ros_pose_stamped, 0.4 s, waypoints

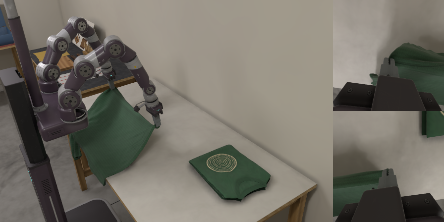R 457 -297 199, 14 -3 -99, -1 -100 3, 3. L 455 290 195, 13 3 -99, 0 -100 -3, 2. Base. Camera -257 -1617 1137, 44 75 -50, 84 -53 -6
right_pose: {position: {x: 0.4570, y: -0.2969, z: 0.1988}, orientation: {x: 0.998, y: -0.002, z: 0.068, w: 0.016}}
right_gripper: {position: 0.0029}
left_pose: {position: {x: 0.4549, y: 0.2897, z: 0.1946}, orientation: {x: -0.998, y: 0.002, z: -0.064, w: 0.016}}
left_gripper: {position: 0.0023}
base: {forward: 0.0000, left: 0.0000, turn_left: 0.000}

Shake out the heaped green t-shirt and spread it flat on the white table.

right_pose: {position: {x: 0.4569, y: -0.2972, z: 0.1990}, orientation: {x: 0.998, y: -0.002, z: 0.068, w: 0.016}}
right_gripper: {position: 0.0021}
left_pose: {position: {x: 0.4549, y: 0.2899, z: 0.1947}, orientation: {x: -0.998, y: 0.002, z: -0.064, w: 0.016}}
left_gripper: {position: 0.0000}
base: {forward: -0.0002, left: 0.0001, turn_left: 0.000}
